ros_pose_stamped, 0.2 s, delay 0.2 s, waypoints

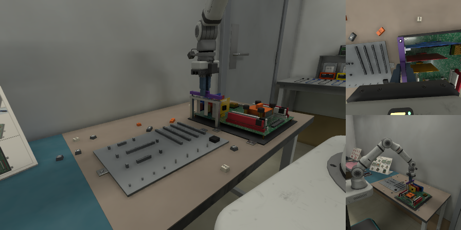R 605 -204 126, 0 0 -100, 11 -99 0, 14. Base. Camera 83 274 268, 81 -50 -32, -54 -84 -3
pose: {position: {x: 0.6046, y: -0.2038, z: 0.1264}, orientation: {x: -0.998, y: -0.056, z: -0.001, w: 0.001}}
gripper: {position: 0.0136}
base: {forward: 0.0000, left: 0.0000, turn_left: 0.000}

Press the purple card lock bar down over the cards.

pose: {position: {x: 0.6045, y: -0.2038, z: 0.1190}, orientation: {x: -0.998, y: -0.056, z: 0.005, w: 0.000}}
gripper: {position: 0.0000}
base: {forward: 0.0010, left: 0.0000, turn_left: 0.000}
